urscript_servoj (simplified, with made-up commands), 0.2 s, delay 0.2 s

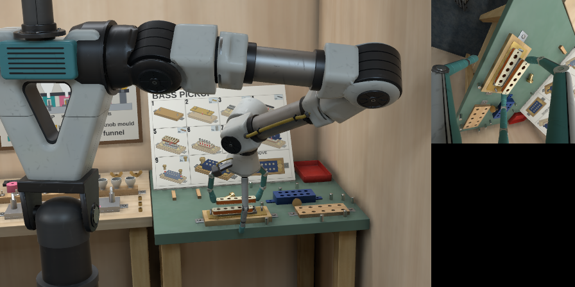R joints 39 87 -82 140 29 -49 60, 414 -304 38, 41 14 -90, 87 21 44, 121, tips 0 -72 200, 56 32 199, -55 34 199. Torso joints 440. Base. Camera -1154 -473 653, 95 13 -27, 13 -99 -3
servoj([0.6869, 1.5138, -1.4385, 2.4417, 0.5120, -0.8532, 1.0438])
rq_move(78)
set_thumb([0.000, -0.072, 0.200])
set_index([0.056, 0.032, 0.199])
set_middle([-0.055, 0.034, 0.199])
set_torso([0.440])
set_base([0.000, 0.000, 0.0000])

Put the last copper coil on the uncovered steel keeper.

servoj([0.6652, 1.4983, -1.4512, 2.4186, 0.4557, -0.8326, 1.0709])
rq_move(100)
set_thumb([0.000, -0.071, 0.199])
set_index([0.042, 0.030, 0.200])
set_middle([-0.040, 0.031, 0.200])
set_base([0.000, 0.000, 0.0001])
